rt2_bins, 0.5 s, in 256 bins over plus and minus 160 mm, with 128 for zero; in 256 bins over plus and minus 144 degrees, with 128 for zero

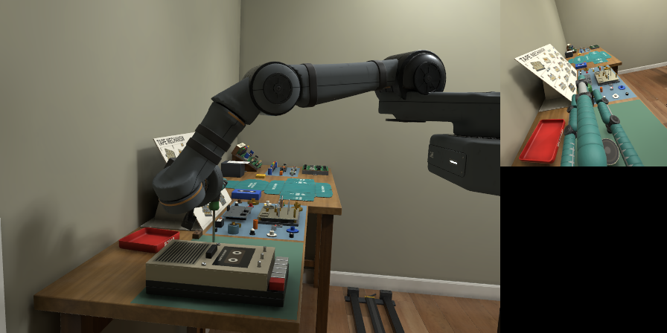R 630 -129 192, 3 -100 -8, -85 -7 52, 40. Base. Camera 399 845 350, 14 -98 -13, -99 -15 3

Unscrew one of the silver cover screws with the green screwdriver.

0 128 134 128 141 128 128 227 128 128 128
